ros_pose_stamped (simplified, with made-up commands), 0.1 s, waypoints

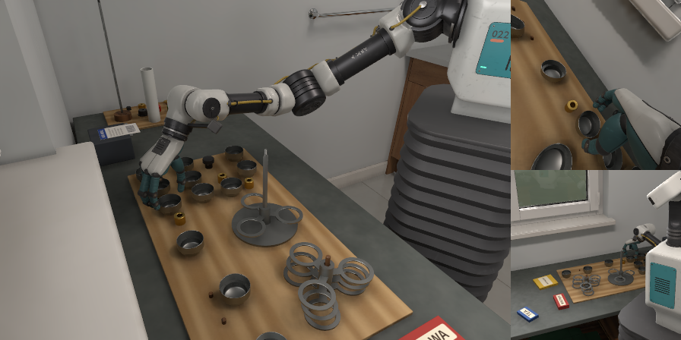R 541 -577 833, 0 0 -100, 100 -8 0, 65, tips 15 7 124, 23 87 125, 6 86 125, -10 40 66, -21 39 60. Base. Camera 1007 -39 1320, -72 -46 -52, -53 85 0
pose: {position: {x: 0.5411, y: -0.5772, z: 0.8334}, orientation: {x: 0.734, y: 0.679, z: -0.001, w: 0.001}}
gripper: {position: 0.0648}
thumb: {thumb_x: 0.0149, thumb_y: 0.0067, thumb_z: 0.1240}
index: {index_x: 0.0235, index_y: 0.0867, index_z: 0.1251}
middle: {middle_x: 0.0063, middle_y: 0.0864, middle_z: 0.1249}
ring: {ring_x: -0.0096, ring_y: 0.0402, ring_z: 0.0658}
little: {little_x: -0.0214, little_y: 0.0392, little_z: 0.0598}
base: {forward: 0.0000, left: 0.0000, turn_left: 0.000}

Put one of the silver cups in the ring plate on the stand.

pose: {position: {x: 0.5419, y: -0.5774, z: 0.8204}, orientation: {x: 0.734, y: 0.679, z: 0.000, w: 0.002}}
gripper: {position: 0.0647}
thumb: {thumb_x: 0.0150, thumb_y: 0.0069, thumb_z: 0.1237}
index: {index_x: 0.0234, index_y: 0.0869, index_z: 0.1249}
middle: {middle_x: 0.0059, middle_y: 0.0867, middle_z: 0.1246}
ring: {ring_x: -0.0097, ring_y: 0.0406, ring_z: 0.0652}
little: {little_x: -0.0210, little_y: 0.0392, little_z: 0.0592}
base: {forward: -0.0001, left: -0.0003, turn_left: 0.000}
